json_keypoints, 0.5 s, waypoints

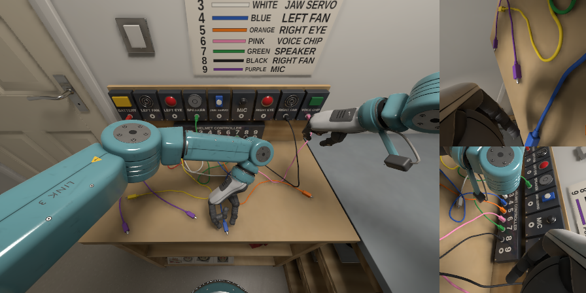R 491 -272 196, 34 -24 -91, 57 82 0, 11, tips 16 28 124, 15 66 125, 6 43 74. L 327 -17 30, -56 -13 -81, 23 -97 0, 11, tips 16 -28 124, 15 -66 126, 6 -43 74. Base. Head 0 46. Camera 178 0 494, 70 0 -72, 0 -100 0
{"right": {"points": [449.7, -242.3, 305.1, 482.1, -284.4, 196.4, 499.9, -259.0, 196.3], "thumb": [15.5, 28.5, 124.4], "index": [14.9, 65.7, 125.2], "middle": [6.3, 43.4, 74.0]}, "left": {"points": [394.8, -1.0, 127.4, 330.6, -32.2, 29.7, 323.4, -1.7, 29.7], "thumb": [15.5, -28.4, 124.3], "index": [15.0, -66.0, 125.7], "middle": [6.0, -43.5, 73.9]}, "base": [0.0, 0.0, 0.000], "head": [0.000, 0.801]}

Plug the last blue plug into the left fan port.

{"right": {"points": [449.6, -242.4, 304.8, 482.0, -284.4, 196.1, 499.7, -259.2, 196.0], "thumb": [15.7, 28.3, 124.4], "index": [14.8, 65.5, 125.2], "middle": [6.2, 43.6, 74.1]}, "left": {"points": [394.1, -1.3, 111.5, 330.4, -32.1, 13.3, 323.3, -1.8, 13.4], "thumb": [15.9, -28.3, 124.3], "index": [14.7, -65.4, 125.7], "middle": [5.9, -43.0, 74.1]}, "head": [0.002, 0.801]}
